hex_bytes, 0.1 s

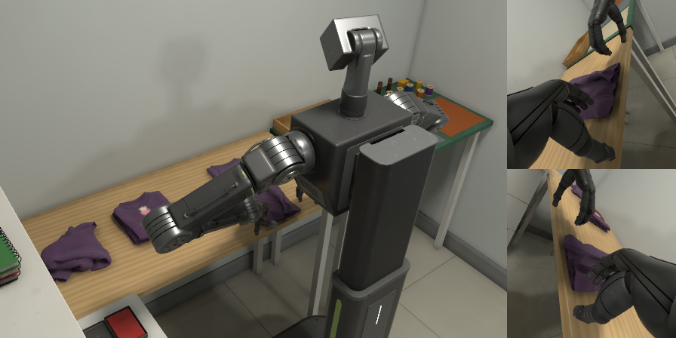R 222 1129 1377, -21 98 2, -98 -21 1, 41, tips 12 13 104, 18 67 105, 3 66 105, -11 67 102, -23 69 92. L 60 1126 1256, 4 98 20, -29 20 -94, 66, tips 13 0 105, 18 -78 105, 4 -79 105, -10 -80 102, -23 -79 90. Base. Camera 1181, 2 59 81, 100 -3 0

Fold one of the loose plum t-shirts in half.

81081F80E7A07EA8806D18008008008008008008008008008008008008008008008217D381F85F7F377545A7FF7E880280081680380081B802800815800801813805800800800
